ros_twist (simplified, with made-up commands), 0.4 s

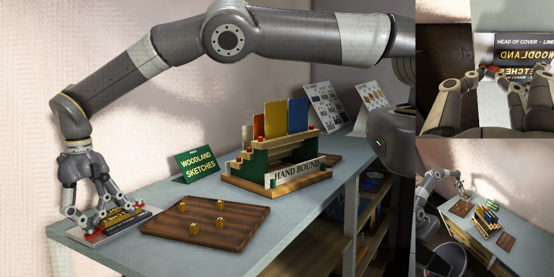R 800 69 937, -1 -1 -100, -44 -90 2, 0, tips 0 -13 176, 30 108 170, 0 11 178, -30 102 174. Base. Camera 293 763 1297, 27 -94 -21, -96 -26 -5

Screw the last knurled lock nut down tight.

twist: {linear: {x: -0.004, y: 0.004, z: 0.000}, angular: {x: 0.00, y: 0.01, z: -1.74}}
gripper: {position: 0.000}
thumb: {thumb_x: 0.000, thumb_y: -0.019, thumb_z: 0.007}
index: {index_x: 0.000, index_y: 0.018, index_z: -0.014}
middle: {middle_x: 0.000, middle_y: 0.024, middle_z: 0.008}
ring: {ring_x: 0.000, ring_y: 0.008, ring_z: -0.003}
cmd_vel: {linear: {x: 0.000, y: 0.000}, angular: {z: 0.000}}
